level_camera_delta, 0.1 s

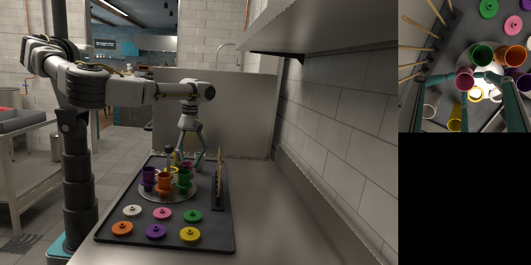R -24 370 863, 0 100 0, -100 0 3, 47, tips 0 -30 200, 27 15 199, -25 15 200. Base. Camera 462, 2 26 96, 100 -6 0

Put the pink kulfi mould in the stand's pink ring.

R500484500500500500509t500495500i505503500m494503500
